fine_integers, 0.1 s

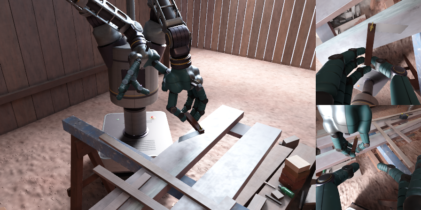R 643 99 912, 74 26 -62, 32 -95 -1, 62, tips 0 -47 223, 37 164 207, 0 44 225, -37 163 207. L 746 229 834, -4 16 -99, 38 -91 -16, 18, tips 0 22 231, 37 -21 234, 0 -24 234, -37 0 229. Camera 1734 4 1393, -89 9 -45, 10 100 0
64313,9894,91200,-26672,-4314,-12788,6233,0,-4680,22254,3685,16392,20691,0,4383,22506,-3685,16343,20746,74598,22930,83351,-29162,-5841,45,1763,0,2210,23131,3685,-2074,23365,0,-2383,23435,-3685,24,22895

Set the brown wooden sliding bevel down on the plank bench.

64419,9874,91163,-26718,-4327,-12721,6283,0,-4689,22247,3685,16359,20700,0,4342,22449,-3685,16417,20695,74617,23001,80218,-29148,-5857,-16,243,0,400,22435,3685,-902,22868,0,-269,22601,-3685,56,22877
